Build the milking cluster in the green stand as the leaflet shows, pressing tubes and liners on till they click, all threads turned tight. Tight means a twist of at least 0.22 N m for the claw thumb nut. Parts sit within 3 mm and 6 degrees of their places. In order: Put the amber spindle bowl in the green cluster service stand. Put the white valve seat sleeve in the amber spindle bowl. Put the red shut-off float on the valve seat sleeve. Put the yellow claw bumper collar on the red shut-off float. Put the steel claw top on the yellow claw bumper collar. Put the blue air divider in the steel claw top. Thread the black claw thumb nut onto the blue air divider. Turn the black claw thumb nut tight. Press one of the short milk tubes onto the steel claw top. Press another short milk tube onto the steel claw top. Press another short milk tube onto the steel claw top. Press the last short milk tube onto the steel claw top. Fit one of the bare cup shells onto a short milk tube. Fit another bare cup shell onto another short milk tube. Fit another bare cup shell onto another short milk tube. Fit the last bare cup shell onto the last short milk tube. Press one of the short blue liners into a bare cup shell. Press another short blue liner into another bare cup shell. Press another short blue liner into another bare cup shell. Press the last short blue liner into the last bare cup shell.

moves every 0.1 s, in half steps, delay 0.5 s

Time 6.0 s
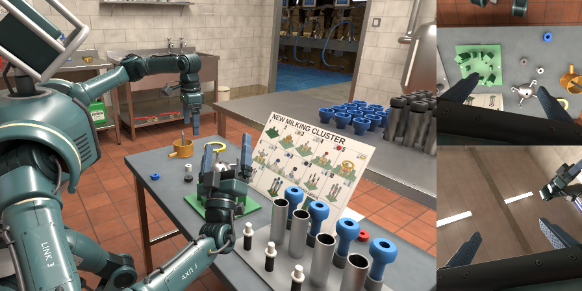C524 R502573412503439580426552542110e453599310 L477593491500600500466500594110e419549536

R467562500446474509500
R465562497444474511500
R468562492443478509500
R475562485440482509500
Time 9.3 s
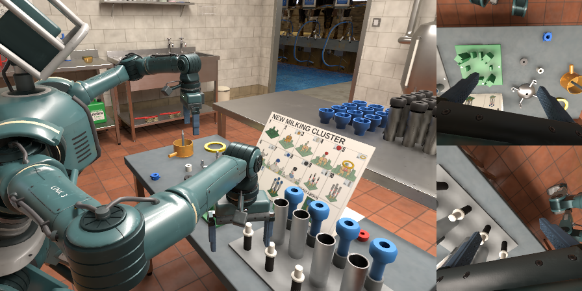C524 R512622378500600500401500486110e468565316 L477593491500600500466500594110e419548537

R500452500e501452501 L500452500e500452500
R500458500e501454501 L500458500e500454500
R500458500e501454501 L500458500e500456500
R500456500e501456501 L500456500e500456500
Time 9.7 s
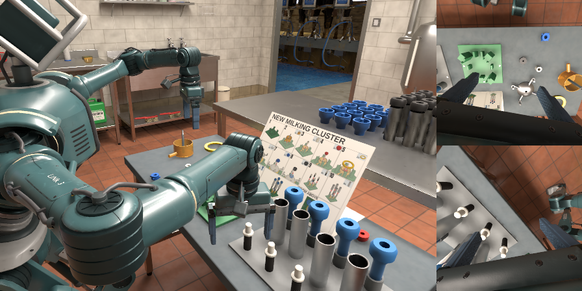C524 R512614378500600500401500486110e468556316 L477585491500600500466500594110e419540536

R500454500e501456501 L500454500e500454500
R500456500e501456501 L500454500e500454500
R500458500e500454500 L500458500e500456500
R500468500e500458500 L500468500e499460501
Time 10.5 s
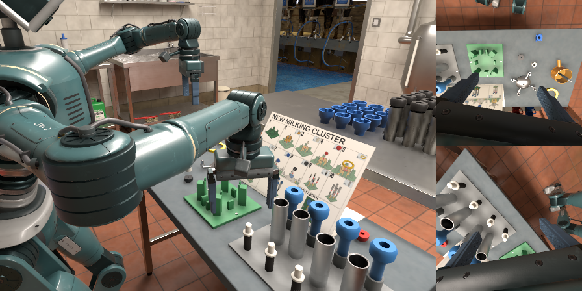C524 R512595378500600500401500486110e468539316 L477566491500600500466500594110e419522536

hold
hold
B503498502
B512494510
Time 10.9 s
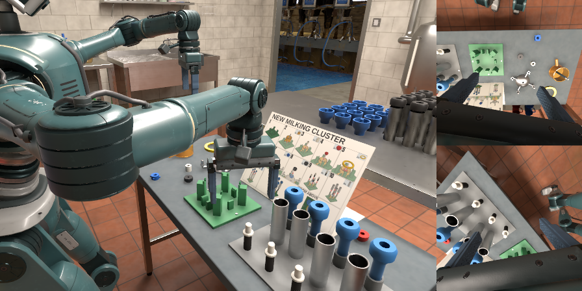C524 R512591378500600500401500486110e468533316 L477561491500600500466500594110e419517537

B525488520
B539482530
B548478537
B554475541
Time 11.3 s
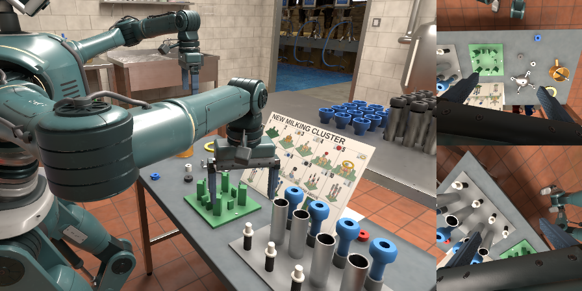C524 R512591378500600500401500486110e468533316 L477561491500600500466500594110e419517537

B555475543
B553476542
B547479537
R497498500 B538482529
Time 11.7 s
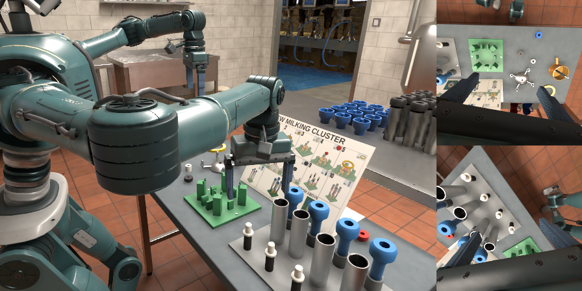C524 R527590385501600500402501480110e492533322 L484561496500600500460500592110e425517538

B525488520
B511494510
hold
hold
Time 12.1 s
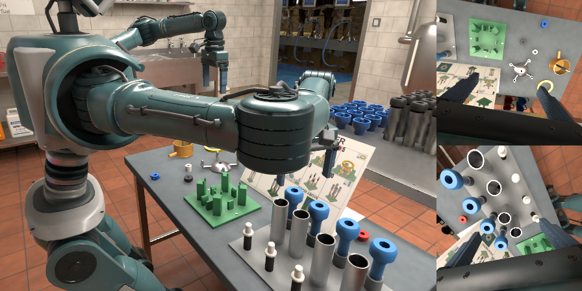C524 R556591402500600500405500468110e528533335 L500561507500600500449500586110e435517541

hold
hold
hold
hold
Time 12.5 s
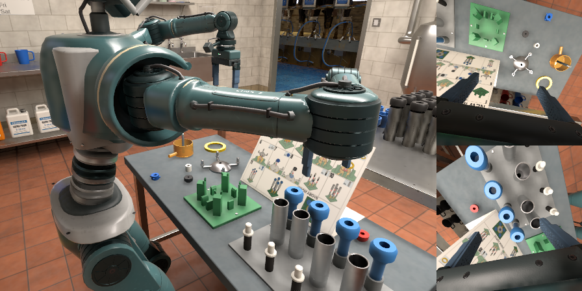C524 R567591410500600500407500463110e539533340 L506562512499600500445500583110e438517542

L484516521500502500460
L467534541500504500460
L453548561500504500460
L444554572500504500460
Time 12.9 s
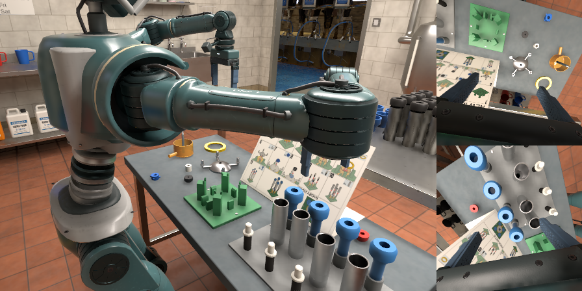C524 R566591410500600500407500463110e538533339 L505561511500600500445500584110e438517542

L441560574500506500460
L441560574500506500460e423526517
L441560574500506500500
L441558574500506500500
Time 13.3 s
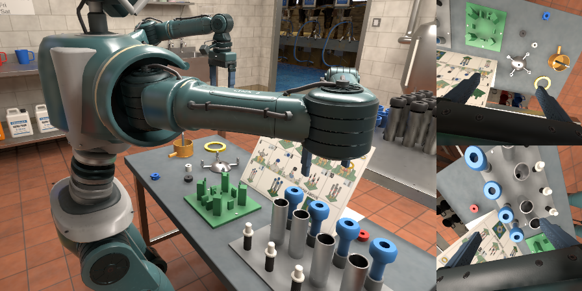C524 R566591409500600500407500463110e538533339 L502565515500600500446500584100e433519544

L441560574501506501500
L442558576501504501500
L441560574500504500500
L442564573500506500500
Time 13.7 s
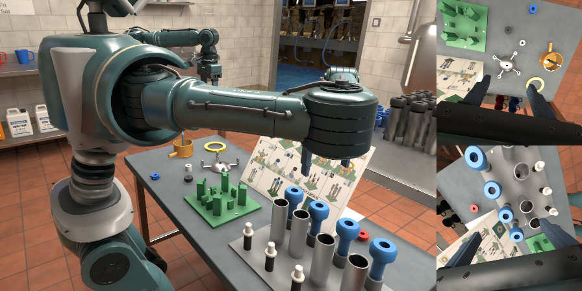C524 R566591410500600500407500463110e538533339 L488578533500600500450500587060e413527550

L444566572500506500500
L447568569501506501500
L448572565501506501500
L454576556500506500500e485508498
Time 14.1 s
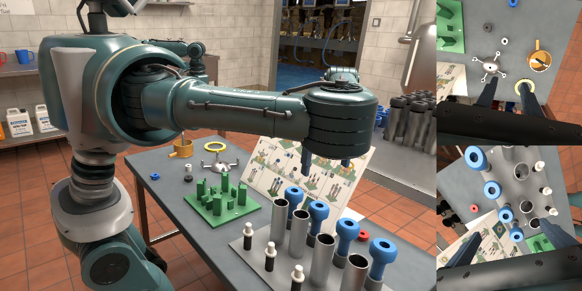C524 R566591410500600500407500463110e538533339 L476591548500600500453500588042e399534550

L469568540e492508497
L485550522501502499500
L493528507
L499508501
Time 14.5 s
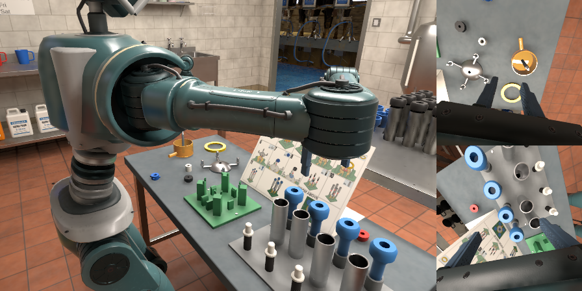C524 R566591410500600500407500463110e538533339 L465603562499600500457500590042e393537549

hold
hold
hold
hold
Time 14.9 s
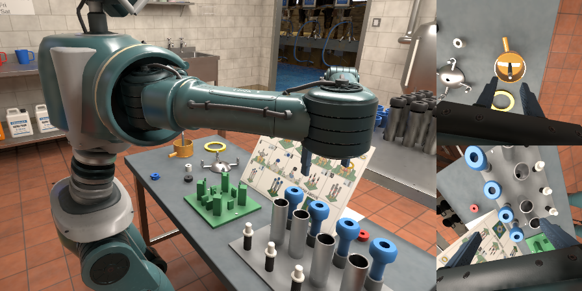C524 R566590410500600500407500463110e538533339 L458617570499600500460500592042e391539549

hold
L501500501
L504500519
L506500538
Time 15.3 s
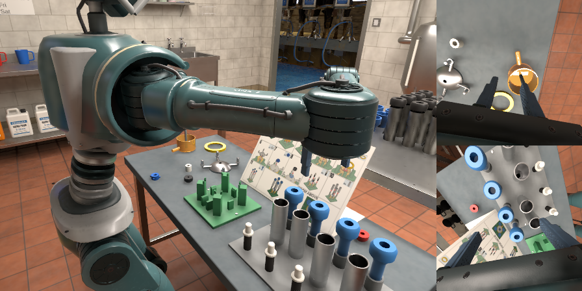C524 R566591410500600500407500463110e538533340 L458618571500600500460500592042e391540549

L507500557
L509500565
L508500555
L506500538
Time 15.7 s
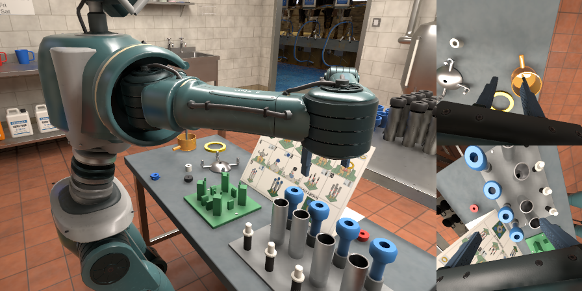C524 R566591410500600500407500463110e538533340 L458618571500600500460500592042e391540549

L502500520
hold
hold
hold
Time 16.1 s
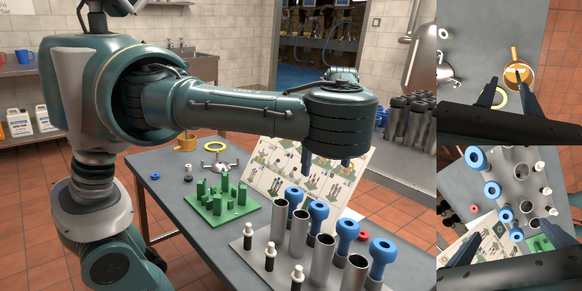C524 R566591410500600500407500463110e538533340 L459618581500600500460500592042e396541550

L501500513
L502500520500502500500
L502500514
L500500506
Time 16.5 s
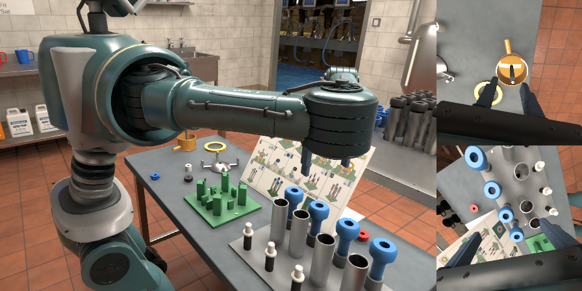C524 R566591410500600500407500463110e538533340 L460618587500600500460500592042e399541550

hold
hold
L501520499503498500482
L501542499
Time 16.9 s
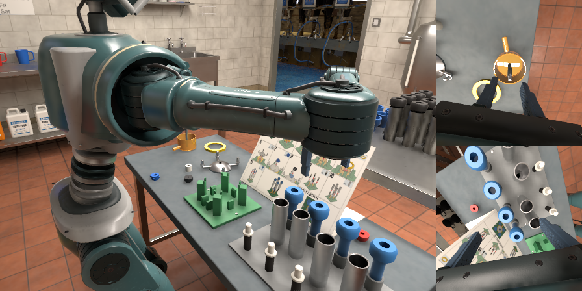C524 R566591410500600500407500463110e538533340 L460618589500600500461500592042e401541550

L500556500
L500560500e518516499
L500558500
L500550500
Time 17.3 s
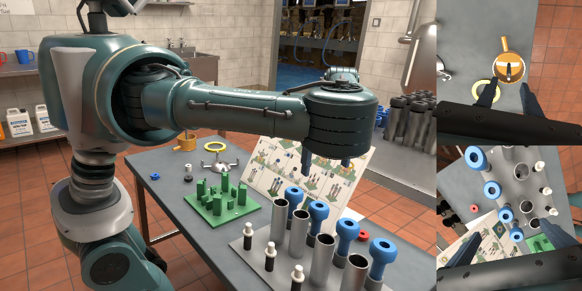C524 R566591410500600500407500463110e538533340 L460618590500600500461500592042e401542550

L499534501
L500520500500500500476
hold
L500504500
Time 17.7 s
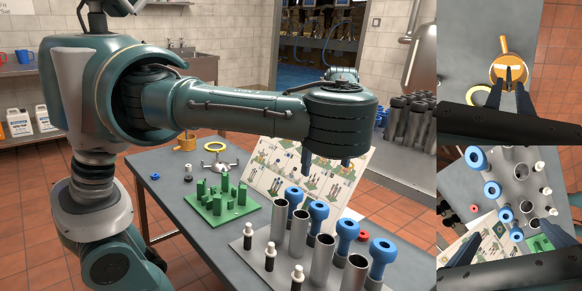C524 R566591410500600500407500463110e538533340 L461632589499600501460499592024e405546550

hold
hold
L500502500500500500500
L501498499
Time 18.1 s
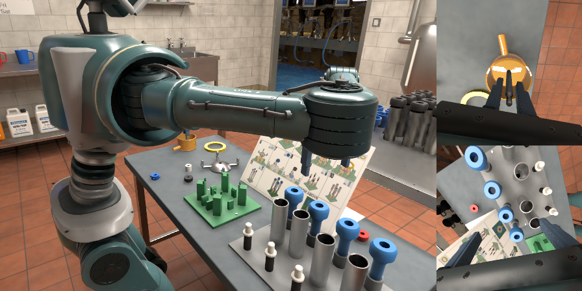C524 R566591410500600500407500463110e538533340 L460637589499600501460499592015e407548550

L503476492500502500500
L506454480
L517442454500504500500
L528444425500506500500
L534454408500506500500
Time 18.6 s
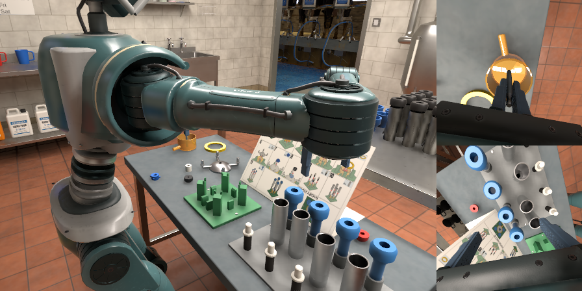C524 R566591410500600500407500463110e538533340 L460637589500600500460499592011e407548550

L533464404500506500500e493480501
L533474401497506500500e504484502
L535478399497506500500e513490502
L536480398
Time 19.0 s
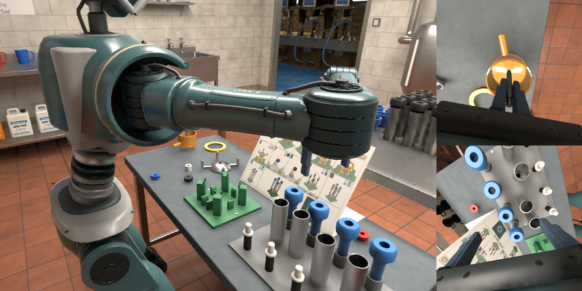C524 R566591410500600500407500463110e538533340 L463628582499600501462499593011e401544550

L536480398500506500500
L535480399500506500500
L536482401500506500500
L536484401497506500500e554496499
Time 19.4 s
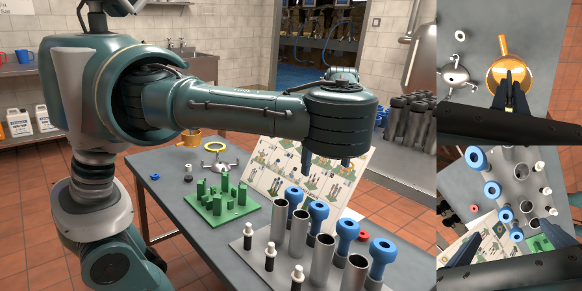C524 R566590410500600500407500463110e538533340 L470621562500600501466499594011e401541550

L535484399e560496496
L535482399500504500500e565496494
L535482399500506500500e568498491
L536482401500506500500e573498487
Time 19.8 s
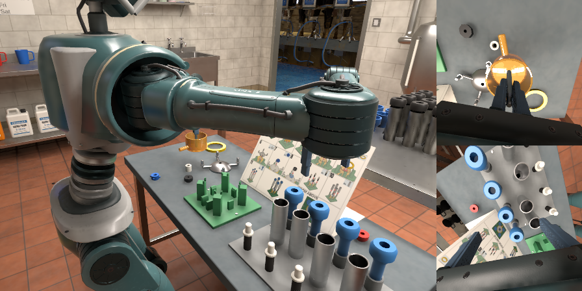C524 R566591410500600500407500463110e538533340 L477618543500600501469499595011e406540551

L537482399499506499500e581498479
L536482398499506499500
L535484399499504501500
L535486399499504501500
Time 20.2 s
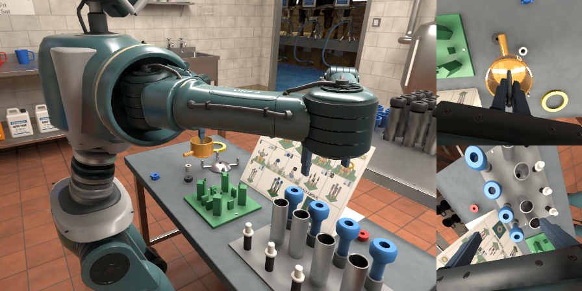C524 R566591410500600500407500463110e538533340 L485614519500600501473499596011e422540549

L536486401500506500500
L535490399500506500500
L532496405499506499500e575500446
L527506426
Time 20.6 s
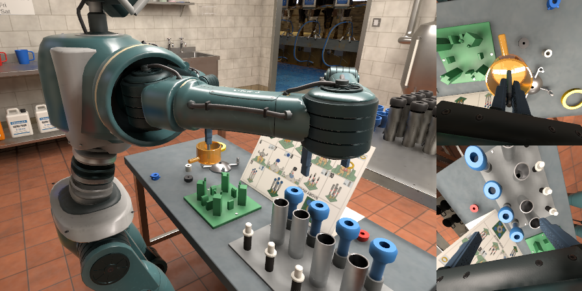C524 R566591410500600500407500463110e538533340 L493610498500600501477499597011e439540544

L519512453500504500500
L508510479
L502504493
L500500500
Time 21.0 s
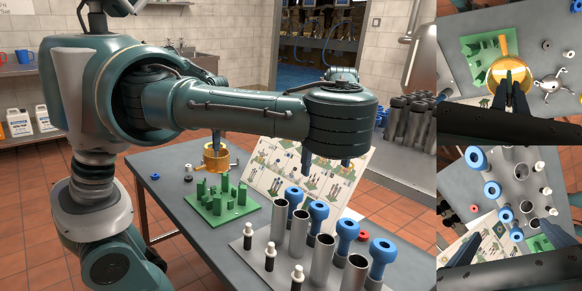C524 R566591410500600500407500463110e538534340 L500608477499600501481499598011e457541533

hold
hold
hold
L499510501499498499500
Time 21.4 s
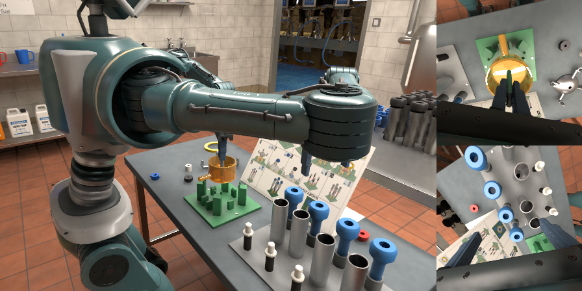C524 R566591410500600500407500463110e538534340 L503610468499600501483499599011e462542528

L499524501
L499542501
L500552500
L500554500
L500548500
L499540499
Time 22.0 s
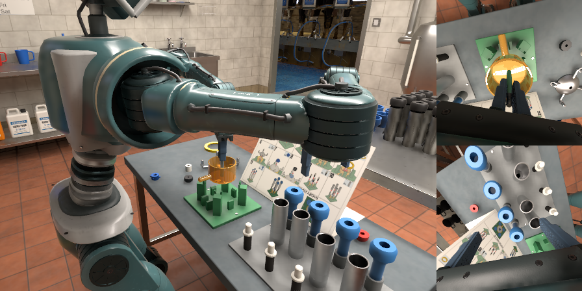C524 R566591410500600500407500463110e538534339 L503612468500600500482500598011e461543529

L500532500
L500532500
L500532500
L499530499e504508493
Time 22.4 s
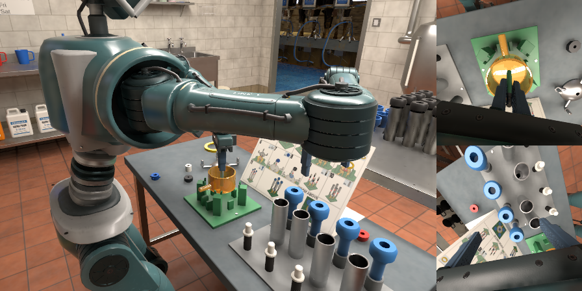C524 R566591410500600500407500463110e538534339 L503621468500600500482500598011e462548528

L500522500e503506494
L500510500
L500502500
hold
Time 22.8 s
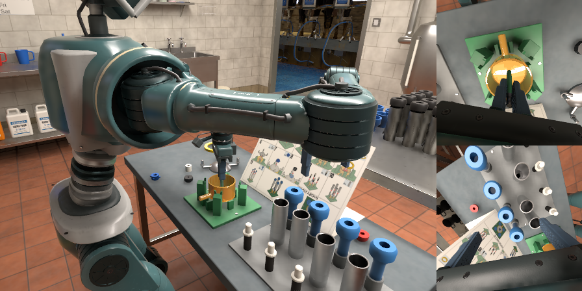C524 R566591410500600500407500463110e538534339 L503629468500600500482500598011e462553527

hold
L500498500500500500515
hold
hold
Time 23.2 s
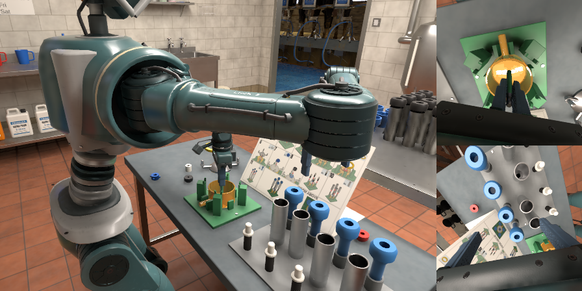C524 R566591410500600500407500463110e538534340 L503634468500600500482500598011e462555526

L500494500
L500470500
L499442501500500500522
L495418510500500503500
L486414524500502508500
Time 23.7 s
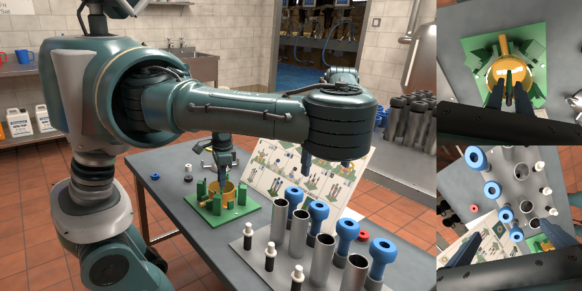C524 R566591410500600500407500463110e538534340 L503634468500600500482500598026e462555526

L470442553498504513500e465460538
L452482580497504517500e442474552
L444508593497504517500e430496551
L444522596498506515500e428504546
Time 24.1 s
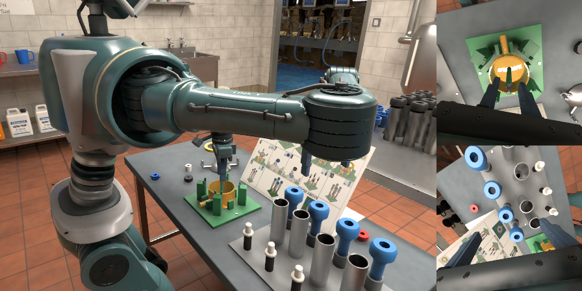C524 R566591410500600500407500463110e538534340 L503626468500600500482500598040e462552527

L446530594498506515500e434502537
L446534592500504514500
L447536590500504514500
L447538590500504514500
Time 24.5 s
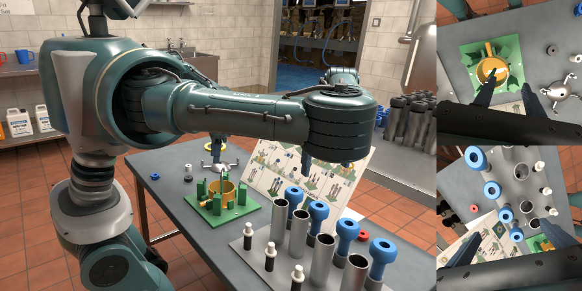C524 R566591410500600500407500463110e538534339 L494616484490599498485500599048e450544538

L447542590500504514500
L450546587500504514500
L452554583501506516500
L458558575500506514500e487514501
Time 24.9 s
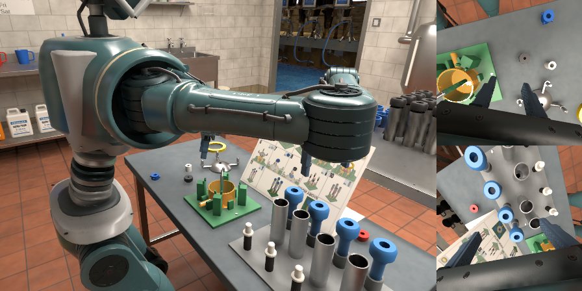C524 R566591410500600500407500463110e538534339 L484622501481598498488500599048e439545544

L470556550500504511500
L485546528500502508500
L494526511
L500508503
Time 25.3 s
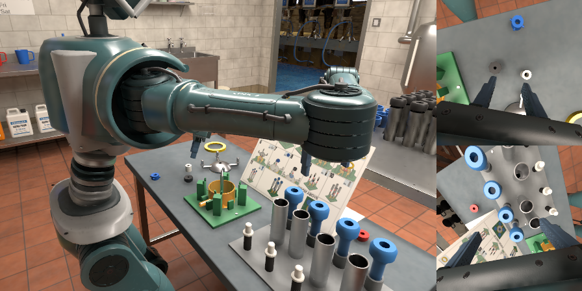C524 R566591410500600500407500463110e538534339 L472633521469595498492500600048e426549548

hold
hold
L501516499501500499490
L500530497
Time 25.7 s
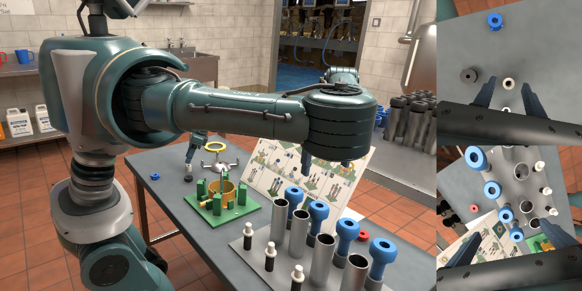C524 R566591410500600500407500463110e538534339 L467642529462592497494500600048e427552547

L499536499
L500530500
L500522500
L500514500500498500462
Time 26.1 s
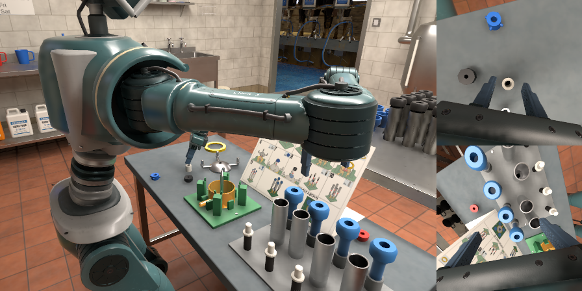C524 R566591410500600500407500463110e538534340 L468643529463593498494500600047e427552547

L500508500
L500504500500500500500
hold
hold
